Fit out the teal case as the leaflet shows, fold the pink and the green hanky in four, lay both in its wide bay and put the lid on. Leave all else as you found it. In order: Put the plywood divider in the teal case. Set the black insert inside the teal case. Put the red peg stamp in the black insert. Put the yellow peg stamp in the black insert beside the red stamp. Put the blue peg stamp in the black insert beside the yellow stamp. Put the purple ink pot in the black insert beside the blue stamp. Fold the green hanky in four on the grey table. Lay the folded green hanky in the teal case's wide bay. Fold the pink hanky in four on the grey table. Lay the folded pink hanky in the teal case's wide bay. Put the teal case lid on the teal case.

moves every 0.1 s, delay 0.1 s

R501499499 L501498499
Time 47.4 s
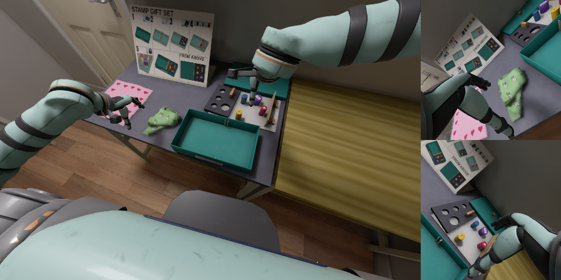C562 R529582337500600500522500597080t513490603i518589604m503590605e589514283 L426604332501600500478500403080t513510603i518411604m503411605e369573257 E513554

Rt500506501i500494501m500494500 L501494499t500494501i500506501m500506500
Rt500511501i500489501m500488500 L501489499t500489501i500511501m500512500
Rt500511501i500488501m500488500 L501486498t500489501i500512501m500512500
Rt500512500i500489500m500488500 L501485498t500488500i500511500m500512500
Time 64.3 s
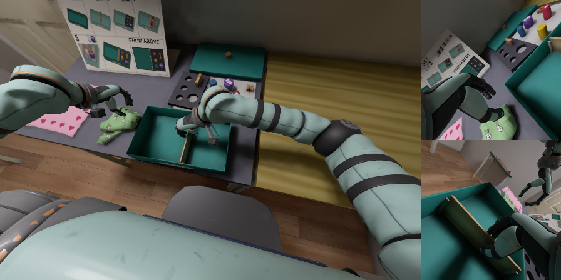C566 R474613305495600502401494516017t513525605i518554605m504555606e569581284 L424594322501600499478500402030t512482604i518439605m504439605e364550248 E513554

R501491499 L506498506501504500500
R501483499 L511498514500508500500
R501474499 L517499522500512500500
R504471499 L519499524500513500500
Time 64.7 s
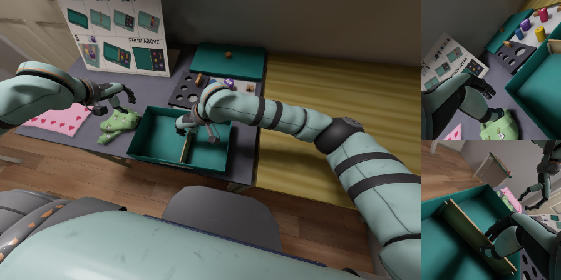C566 R474609305495600502401494516017t513525605i518555605m504555606e569578285 L426594326501600500472500404030t512482604i518439605m504439605e364547253 E513554

R508474500500501500500 L518499520500512500500
R511477500500502500500 L514498516500510500500
R515478499500503500500 L512497516501510500500
R527480501499504500500 L515497518501513500500
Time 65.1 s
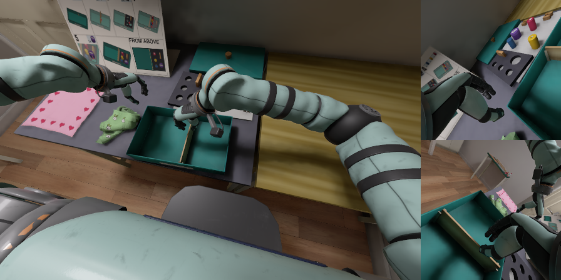C566 R476598305495600502402495517017t513525605i518555605m504555606e572571287 L434595335500600499455499411030t512482604i518439605m504439605e370532266 E513554

R540483503499506499500e534492492 L521499520500517499500
R549488504500507499500 L523499519500518500500
R553492504500508499500 L523498517501517500500
R554494504499508499500 L522497516501517500500
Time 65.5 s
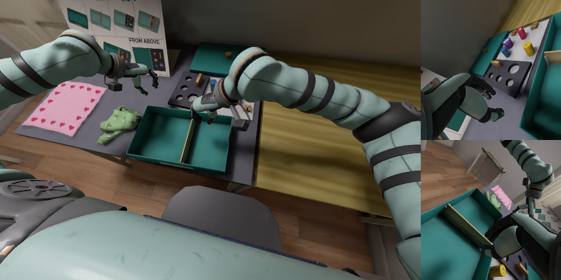C566 R492591306495600502403495526017t513525605i518555605m504555606e586567284 L442595344500600499435499424030t512482604i518439605m504439605e373549276 E513554

R554494503499508499500 L521498514500517500500
R553494504499508499500 L520499513500517500500
R553494504499508499500e536494470 L520499512501517500500
R554494504500509499500e533494468 L520498512501517500500
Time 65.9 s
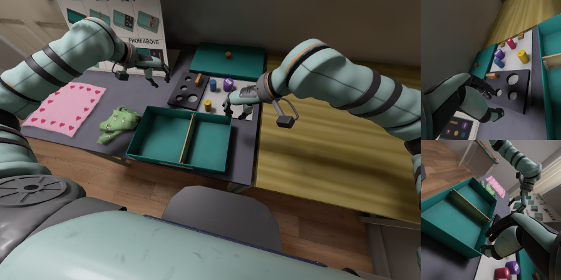C566 R515589309496600502407496537017t513525605i518555605m504555606e604563273 L450595351500600499418499443030t512482604i518439605m504439605e380559287 E513554

R554494503500509499500e531492466 L520498511501517500500
R553494502499508499500 L519498510500517500500
R553493500499508499500 L519499510500517500500
R553493498499508499500 L519499510501517500500
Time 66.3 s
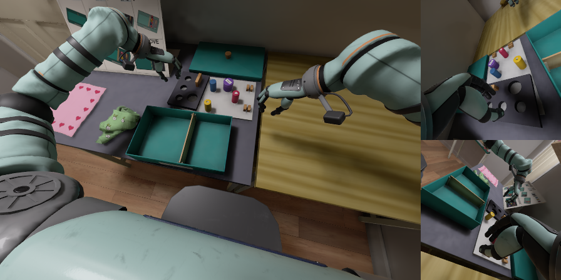C566 R539586310497600502413497549017t513525605i518555605m504555606e618559258 L459595356500600499406500467030t512482604i518439605m504439605e389563297 E513554

R552494496499508499500 L519499509501517500500
R552494494499509499500 L519499510500517500500
R552493492500509499500 L519499510500517500500
R552493490500509499500 L519499510501517500500
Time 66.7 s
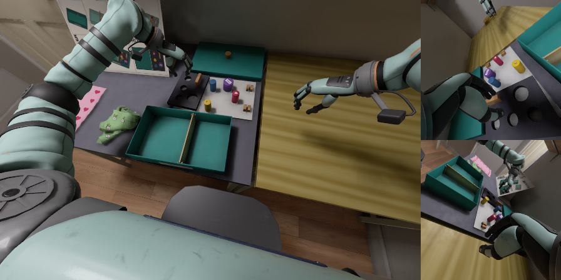C566 R562584309498600501420498560017t513525605i518555605m504555606e628552240 L467595361500600499400500493030t512482604i518439605m504439605e401565306 E513554

R551494489499508499500 L518501509501516500500
R548494489499508499500 L517505508501515500500
R543494490499508499500 L515508508500514500500
R531495493499505499500 L510508506500510500500
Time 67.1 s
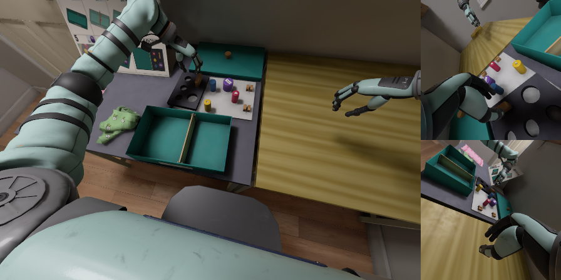C566 R584582305499600501429499570017t513525605i518555605m504555606e631541222 L476597366500600500402500519030t512482604i518439605m504439605e414565313 E513554

R519496495500503499500 L506507502501506500500
R508497497 L502504500
hold
hold
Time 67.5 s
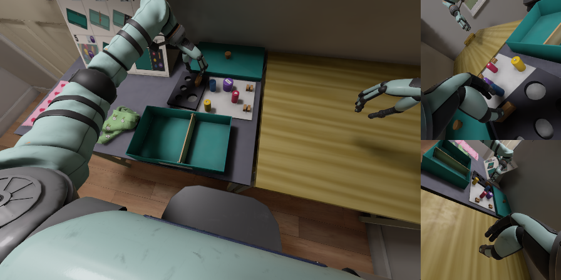C566 R594581303500600500433500574017t513525605i518555605m504555606e630536216 L479600368500600500404500529030t512482604i518439605m504439605e421565315 E513554

hold
hold
hold
L498497499
R498499499
